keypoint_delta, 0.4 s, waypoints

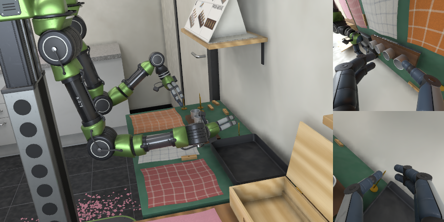R 202 592 1299, 81 1 58, 47 -61 -64, 26, tips 0 -22 145, 12 21 147, -12 21 147. L 8 573 1566, 41 62 -67, 6 72 69, 58, tips 0 38 146, 12 -36 146, -12 -37 147. Base. Camera 695, -4 37 93, 100 10 0

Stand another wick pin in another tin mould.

R500500500498503503502497497t500500500i500500500m500500500 L450526540534466478572428525t500500500i500500500m500500500 B500500500
